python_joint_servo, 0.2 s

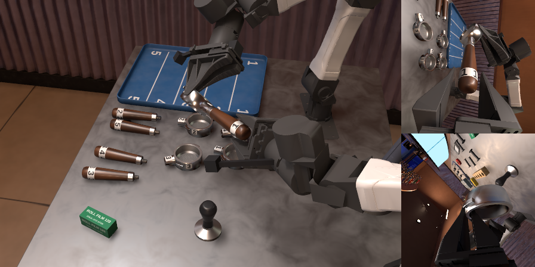R joints 15 -14 119 21 41 -92, 410 -104 230, 32 87 -38, -54 -17 -83, 8. L joints 37 -27 142 -6 55 -117, 318 19 233, 26 -93 -27, -19 -32 93, 48. Camera 404 690 819, -2 -75 -66, -100 2 0
right.servo_j([0.258, -0.237, 2.069, 0.362, 0.711, -1.606])
right.gripper.move(0.008)
left.servo_j([0.654, -0.478, 2.482, -0.099, 0.958, -2.046])
left.gripper.move(0.048)

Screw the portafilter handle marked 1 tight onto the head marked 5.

right.gripper.move(0.000)
left.servo_j([0.654, -0.478, 2.482, -0.099, 0.958, -2.039])
